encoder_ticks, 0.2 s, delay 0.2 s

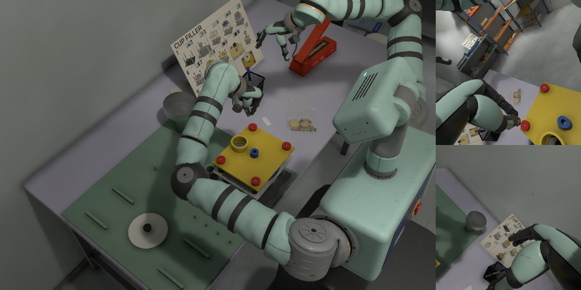R joints 112 86 -74 116 -120 96 -151, 475 -240 1192, 0 0 -100, 100 0 0, 81, tips 13 -10 103, 18 89 104, 3 90 105. L joints 92 27 -54 83 134 -92 -7, 436 -87 1084, 0 0 -100, 32 95 0, 0, tips 12 -31 105, 15 -42 105, 5 -37 60. Torso joints 247. Base. Camera -29 643 1993, 40 -49 -78, -78 -62 -1
3323,3026,1209,3372,680,3137,329,81,13,-10,103,18,89,104,3,90,105,3093,2357,1433,2997,3570,1000,1967,0,12,-31,105,15,-42,105,5,-37,60,247,0,0,2048

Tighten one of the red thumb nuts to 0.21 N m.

3324,3026,1209,3372,680,3138,328,81,13,-10,103,18,89,104,3,90,105,3094,2358,1433,2998,3570,1000,1968,80,13,10,104,19,-88,105,5,-83,105,247,0,0,2048
